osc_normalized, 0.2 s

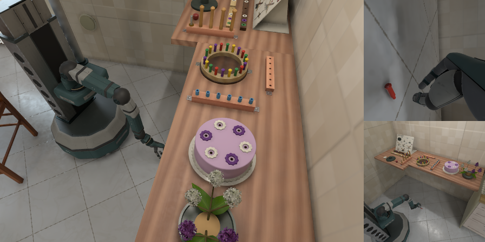R 618 3 85, 41 -45 -79, 77 64 4, 4, tips 15 33 124, 15 60 126, 6 44 74. Base. Camera 1093 -607 1537, -27 53 -80, 89 45 0

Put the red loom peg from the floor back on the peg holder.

[0.002, -0.018, -0.128, -0.102, -0.053, 0.088, 0.71, 0.000, -0.006, 0.000, 0.002, -0.007, -0.005, 0.000, 0.000, 0.000, 0.000, 0.000, 0.000]
